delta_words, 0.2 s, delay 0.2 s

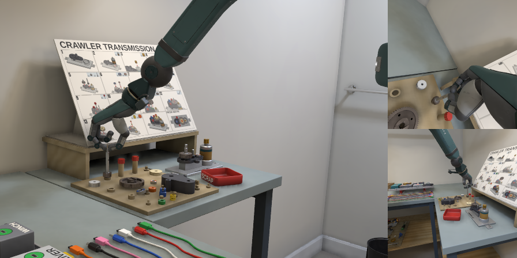R -203 255 1106, -2 100 8, -98 -3 18, 0, tips 17 36 106, 19 54 107, 6 43 74. Base. Camera 336, 1 17 99, 100 -5 0

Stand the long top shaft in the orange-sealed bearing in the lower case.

R up 14t500503499i500497499m500500495 B500500500
